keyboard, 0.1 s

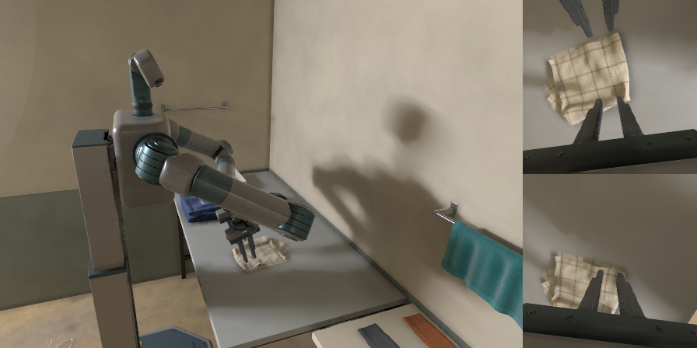R -32 827 1196, 20 97 16, -86 25 -45, 27. L -80 829 1334, 25 97 2, -91 25 -33, 30. Base. Camera 900, 1 36 93, 100 -2 0

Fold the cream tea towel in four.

R> d6 r6 s3 k1 q2 z3 L> d5 r6 w5 e1 j1
